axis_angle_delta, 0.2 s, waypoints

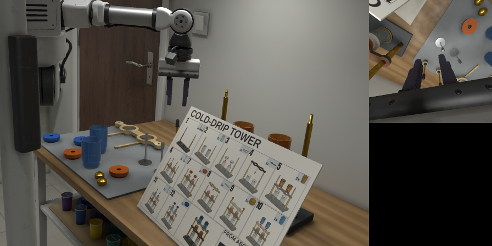R 684 -27 254, 1 0 -100, -58 82 -1, 32. Base. Camera -218 -710 548, 77 56 -30, 60 -79 8

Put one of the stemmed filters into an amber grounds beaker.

position: 0.8 3.8 -1.9; rotation: 0.66 0.75 0.00 0.3
base: 0.0 0.0 0.0
